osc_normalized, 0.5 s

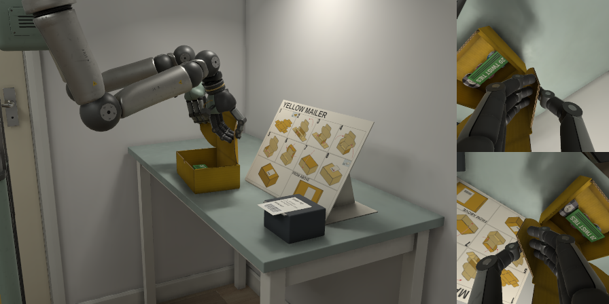R 587 -109 185, 34 0 -94, -63 74 -23, 3, tips 0 -19 143, 23 1 144, 0 2 144, -23 7 146. L 591 161 184, 31 0 -95, 65 73 21, 0, tips 0 9 142, 23 -5 143, 0 -7 145, -23 -10 146. Base. Camera 54 -1443 526, 35 90 -27, 93 -36 0

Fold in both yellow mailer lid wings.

[-0.041, 0.084, -0.007, 0.198, 0.003, -0.548, 1.00, 0.000, 0.042, -0.012, 0.000, -0.035, -0.011, 0.000, -0.051, -0.016, 0.000, -0.051, -0.020, -0.048, -0.077, -0.007, -0.171, 0.004, 0.547, 0.99, 0.000, -0.014, -0.003, 0.000, 0.019, -0.003, 0.000, 0.015, -0.003, 0.000, 0.000, 0.000, 0.000, 0.000, 0.000]
